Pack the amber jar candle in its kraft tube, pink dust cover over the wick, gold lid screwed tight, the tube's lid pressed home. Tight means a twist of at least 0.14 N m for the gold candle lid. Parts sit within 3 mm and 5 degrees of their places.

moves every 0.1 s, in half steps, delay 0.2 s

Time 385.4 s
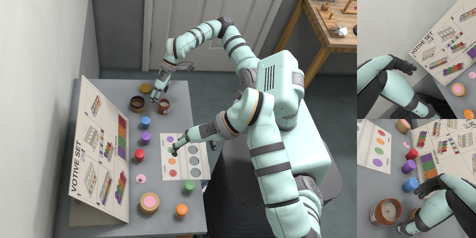C554 R514747455499600500447500415058t512504605i517573605m503576605e575713528 L530672352500600500599500515081t513510603i518411604m503410605e579658292

hold
hold
hold
hold
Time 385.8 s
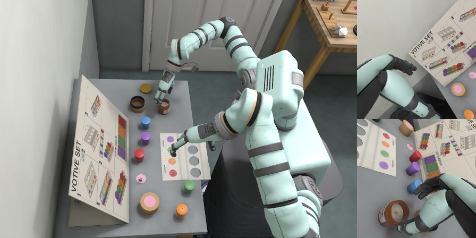C554 R515748455500600500447500415057t512504605i517574605m503575605e576713528 L530672353500600500599500515081t513510603i518411604m503410605e579658292

R504496500
R504496500
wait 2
R504516500
R504536502
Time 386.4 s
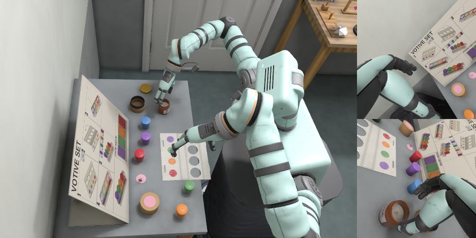C554 R515747455500600500447500415057t512504605i517574605m503574605e576713528 L530672353500600500599500515081t513510603i518411604m503410605e579658292

R504538502
R504532500t500502500i500496500m500497500
R502518500500498502500t500508500i500491500m500492500
R502506498t500511500i500487500m500488500
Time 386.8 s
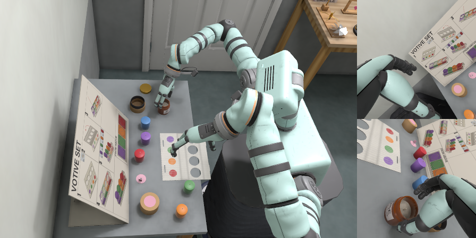C554 R516756455500600500447500415056t512505605i517573605m503574605e577718528 L530672353500600500599500515081t513510603i518411604m503410605e579658292

Rt500511500i500489500m500488500
Rt500509500i500501500m500494500
Rt500502500i500498500m500500499
Rt501510499i500493499m500498499
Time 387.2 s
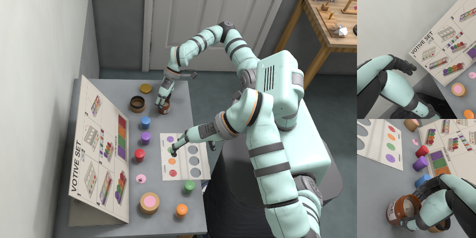C554 R515757455500600500448500415040t512512605i517566605m503563606e577719528 L530672353500600500599500515081t513510603i518411604m503410605e579658292

R502492500t501513497i500488498m500495498
R500474500
R492452501t501515497i500488498m501493499
R462436501
R430432503t501517497i499488498e442468478
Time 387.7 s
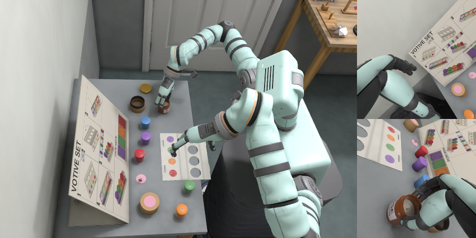C554 R515754455500600500448500415038t513513604i518564605m503563605e576715528 L530672353500600500599500515081t513510603i518411604m503410605e579658292

R408442507500502500500t501519496i499487497m500493498e423506470
R402460506t501521496i499486497
R422482502
R450500500500498502500
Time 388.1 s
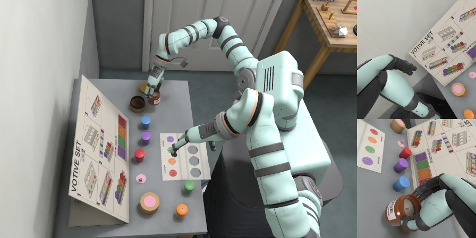C554 R498741456501600500447500415037t513513604i518563605m503562606e561714522 L530672352500600500599500515081t513510603i518411604m503410605e579658292

R476504500i499486497
hold
hold
R504496498
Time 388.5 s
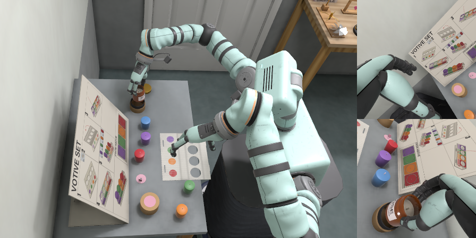C554 R488742457500600500448500415037t512513604i518563605m503562605e556718519 L530672353500600500599500515081t513510603i518411604m503410605e579658292

R502500498
R502518496500502502500
R502538496500502504500
R502544498500500504500
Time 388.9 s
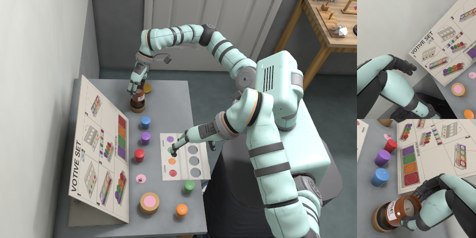C554 R488743457500600500447500415037t512513604i518563605m503562605e556719519 L530672352500600500599500515081t513510603i518411604m503410605e579658292

R502542498t503522496m501493498
R504536498
R504528500
R502514500
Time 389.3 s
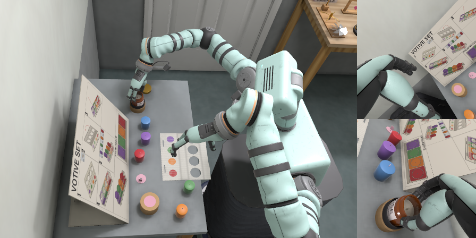C554 R488753456498600500447499415037t513513605i518563605m503562605e557724519 L530672353500600500599500515081t513510603i518411604m503410605e579658292

R502502498
hold
hold
Rt500516497i499489498m500495499
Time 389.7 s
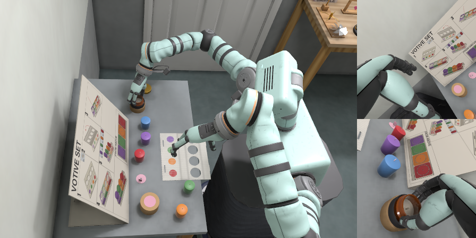C554 R488756456498600500447499415037t514513605i518563605m503562605e558725519 L530672352500600500599500515081t513510603i518411604m503410605e579658292

R502496500t500506500i500496500m500498500
Rt500499500i500501500m500501500
Rt500499500i500501500m500501500
Rt500498500i500502500m500502500
Rt500498500i500502500m500503500
R502492500t500495500i500506500m500507500
R502486500t500493500i500509500m500510500
R502476498t499495500i500507500
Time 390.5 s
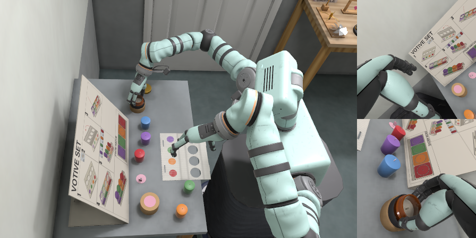C554 R488756456498600500447499415044t514510605i518566605m503565606e558725519 L530672353500600500599500515081t513510603i518411604m503410605e579658292

R504468498
R504462500
R502462500
R502470498
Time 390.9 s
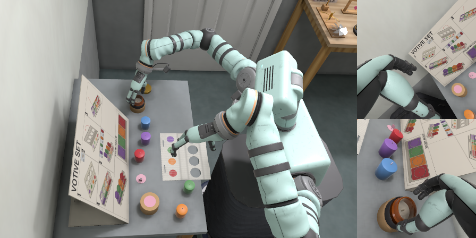C554 R488751456498600500447499415057t513504605i518574606m503574606e557722519 L530672353500600500599500515081t513510603i518411604m503410605e579658292

R502478498
R502488500
hold
hold
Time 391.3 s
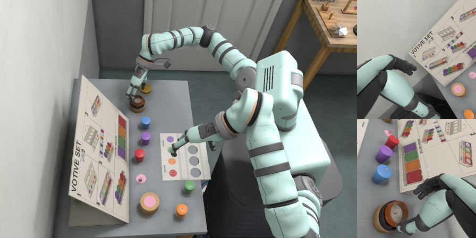C554 R488745456498600500447499415058t513504605i518574605m503574606e556719519 L530672352500600500599500515081t513510603i518411604m503410605e579658292

hold
hold
hold
R502496498
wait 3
Rt500499500i499503500m500496499
Rt500494500i498507500m500483492
Rt500489499i496512499m501466475
Rt500488498i496511498m502468462
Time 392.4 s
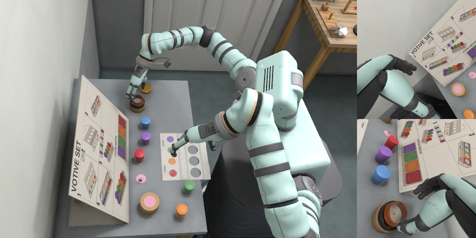C554 R488745456498600500447499415058t513503605i518576606m503572605e556719519 L530672353500600500599500515081t513510603i518411604m503410605e579658292

Rt500491498i497508498m502481466
Rt500495499m501494480
hold
hold
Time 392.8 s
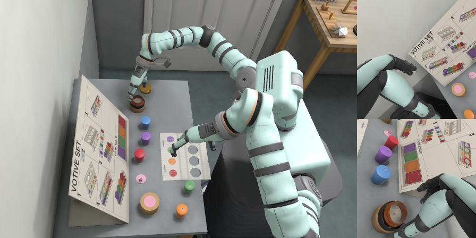C554 R488745456498600500447499415059t513491603i513588604m505537566e556719519 L530672353500600500599500515081t513510603i518411604m503410605e579658292

hold
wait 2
R506498469500498500500t500506501i500494501
R509500435500494500500t500512501i500487502
R512502403500490500500t500516501i500483501
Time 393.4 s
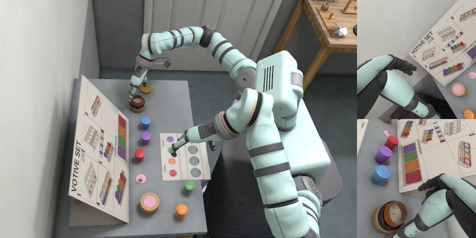C554 R488745455498600500447499415060t513490603i513589604m505536563e555720518 L530672353500600500599500515081t513510603i518411604m503410605e579658292

R517504382500488500500t500513500i500485500
R518504374500486500500t500512500i500487500
R518504372500486498500t500513500i500487500e430530419
R518504372500484498500t500514500i500488500
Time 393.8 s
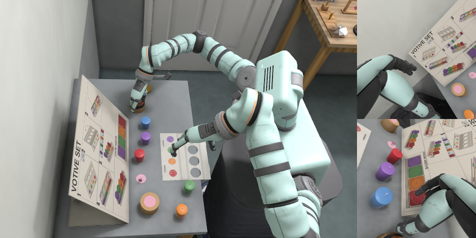C554 R491747433499600500454500411035t513506604i513571605m505536563e542724507 L530672352500600500599500515081t513510603i518411604m503410605e579658292

R518506372500484500500i500489500
R518508372498484500500t500509500i500496500
R518510374498484500500t500503500i500496500
R516512376498486500500t500503500i500497500
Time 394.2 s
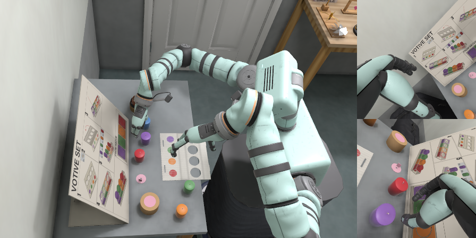C554 R494749405500600501465501406014t513520605i513557605m505536563e529728487 L530672352500600500599500515081t513510603i518411604m503410605e579657292

R515514386498488500500t500501500i500499500e474520398
R513516413498492500500t501508498i501493498m500500498
R511516441498496500500t500501500i499500500m500501500
R506508471498498500500t500507498i500493498m500500499
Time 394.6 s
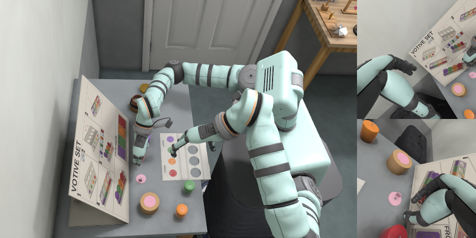C554 R497752380500600501475501403010t513523605i513554605m505536563e522731467 L530672352500600500599500515081t513510603i518411604m503410605e579657292

R504500494t499499501i499502501m500500501
Rt500504499i501497499m500499500
Rt500497501i500503501m500500501
hold
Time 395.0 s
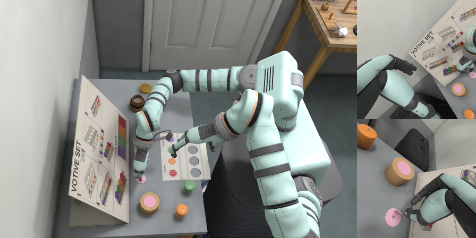C554 R498754374500600500476501403003t513527604i513551604m505536562e522732463 L530672352500600500599500515081t513510603i518411604m503410605e579657292

Ri499503501
R500498502
hold
R500496502
hold
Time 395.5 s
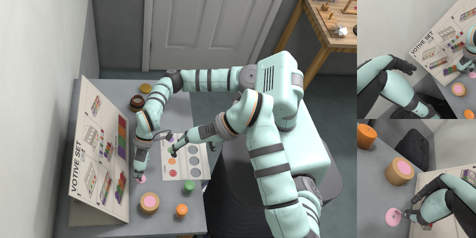C554 R498754374500600500476500403007t513525604i513553605m505537563e522732464 L530672352500600500599500515081t513510603i518411604m503410605e579658292

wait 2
R500520500
R500544498
R500548498
R502538500t500503500i500498500
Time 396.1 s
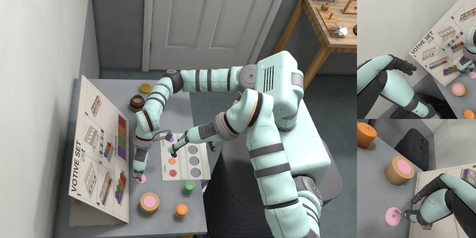C554 R497758374500600500476500403007t513525604i513553605m505537563e523735463 L530672352500600500599500515081t513510603i518411604m503410605e579658292

R502522500t500505500i501496500
R502506500t500505500i501495500
Rt500505500i501495500
R502498502t500505500i500495500
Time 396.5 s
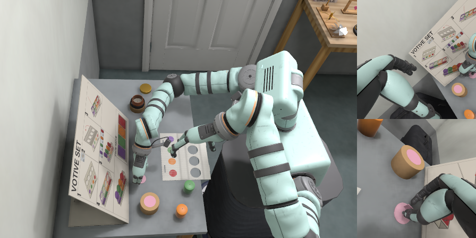C554 R497765374500600500476500403003t513528605i513551605m505537563e524739463 L530672352500600500599500515081t513510603i518411604m503410605e579657292

Rt500505500i500495500
Rt499505500i500495500
Rt500502499i501497499
Rt500506497i501494497m500500498
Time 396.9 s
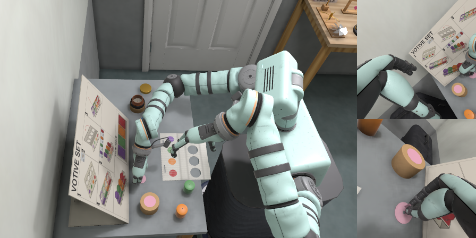C554 R497765374500600500476500403000t513533605i514546606m505537563e524739464 L530672352500600500599500515081t513510603i518411604m503410605e579658292

Rt501510496i502490496m500500497
Rt501511496
Rm500500497
R502494500i501490496m500500497
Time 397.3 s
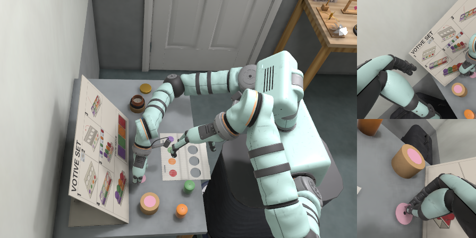C554 R497765374500600500476500403000t513535604i514544605m505537561e524739464 L530672352500600500599500515081t513510603i518411604m503410605e579658292

R502474502
R503450508498498502500t502509497m500500497
R499428534496498502500
R495418565494500500500
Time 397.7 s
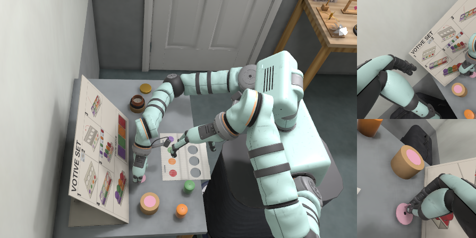C554 R497762374500600500476500403000t513535604i514544605m505537557e523736464 L530672352500600500599500515081t513510603i518411604m503410605e579658292

R491426593490500501500m500500498
R489444613490500503500e525492592
R488462623490500503500
R488474627490500501500m500501498
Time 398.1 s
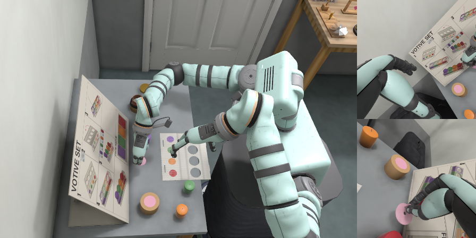C554 R495747389498600494476494403000t513535604i514544605m505537555e526730481 L530672352500600500599500514081t513510603i518411604m503410605e579658292

R488482629490500501500
R488488629488500503500
R486494629488500503500e566510573
R486500627490500503500e563510559
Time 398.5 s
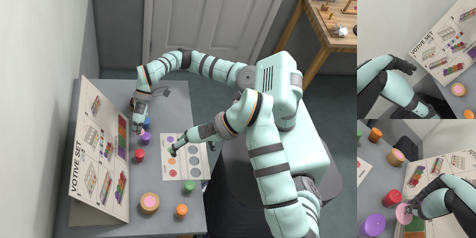C554 R492742416496599486477485404000t513535604i514544605m505538553e539730502 L530672352500600500599500515081t513510603i518411604m503410605e579658292

R488506625492500503500e560506551
R487512619494500500500e551504540
R491516593496500500500
R495518565498500500500
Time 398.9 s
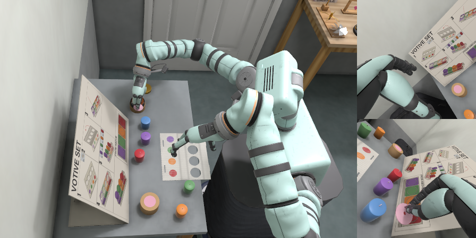C554 R489742443494597478477477405000t513535604i514544605m505538553e552732514 L530672353500600500599500514081t513510603i518411604m503410605e579658292

R499510534
R501502510
hold
hold
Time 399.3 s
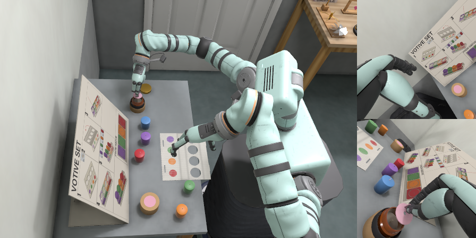C554 R488746455494597476477475406000t513535604i514544605m505538553e556733516 L530672353500600500599500515081t513510603i518411604m503410605e579658292

hold
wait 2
R504496496
hold
hold
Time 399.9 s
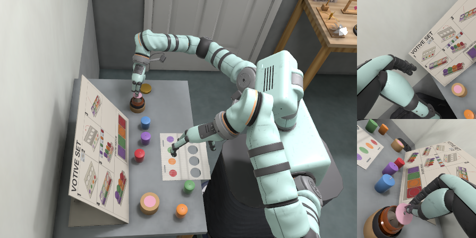C554 R488746455494597476477475406000t513535604i514544605m505538553e556733516 L530672353500600500599500515081t513510603i518411604m503410605e579658292

hold
R504520500
R504542500t502507497i501493497
R504540500t501502499i501498499
R502526500t500499500i500501500
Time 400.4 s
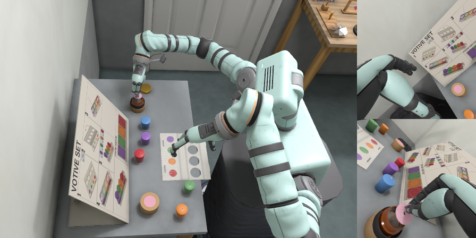C554 R488749455494597476477475406000t513535604i514544605m505538553e557735516 L530672352500600500599500515081t513510603i518411604m503410605e579658292

R502512498t500499500i500501500
Rt500498500i500502500
R504496500t500498500i499502500
R504492502t500494500i499506500m500500501
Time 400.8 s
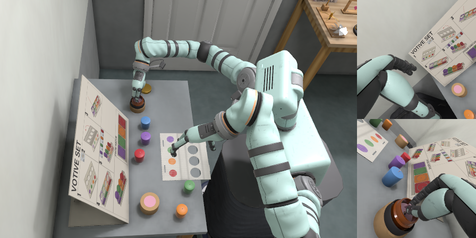C554 R488755455494597476477475406000t513533604i514546605m505538553e558738516 L530672353500600500599500515081t513510603i518411604m503410605e579658292

R502490502m500500503
R502486502m500499506
R502480502504500500500m500497505
R504472500508500499500m500499505
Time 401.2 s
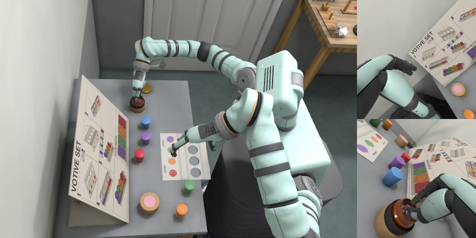C554 R488754455494597476477475406003t513528604i513551605m505538555e558737516 L530672353500600500599500515081t513510603i518411604m503410605e579658292

R504468496516500497500m500500504
R502466494522500494500
R502470494522500494500
R502476496516500497500m500500501
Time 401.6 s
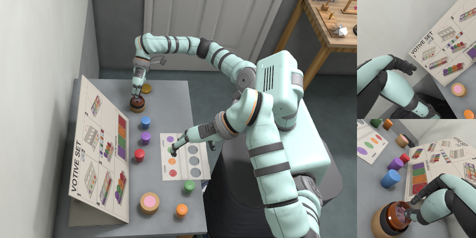C554 R488748456496599485477484404004t513527604i513552605m505536561e554729516 L530672353500600500599500515081t513510603i518411604m503410605e579658292

R502484500508500499500
R502494500504500500500
hold
hold
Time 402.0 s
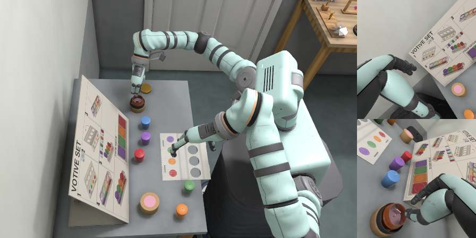C554 R488745456498600495476495403004t513527604i513552605m506536562e552725515 L530672352500600500599500515081t513510603i518411604m503410605e579658292

Rt500499500
R504496500t500495501i500506501m499500504
Rt499485502i499518502m499505519
Rt500472501i504528501m499524537
Rt500469499i506529499m498544538
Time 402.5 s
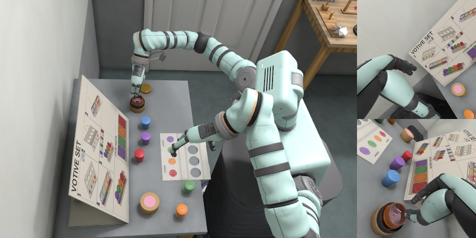C554 R488745456498600495476495403012t513522605i513558607m505536568e552725515 L530672352500600500599500515081t513510603i518411604m503410605e579658292

Rt501476497i506520497m499547524
Ri504511497m502530506
Rm502516500
hold
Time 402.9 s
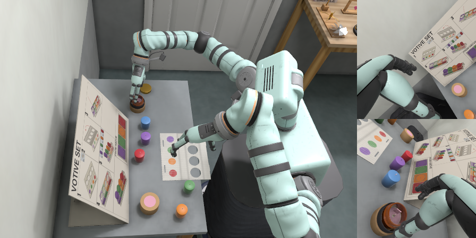C554 R488745456498600495476495403080t513492604i519586605m504583606e552725515 L530672352500600500599500515081t513510603i518411604m503410605e579658292

Ri501503499
hold
hold
hold
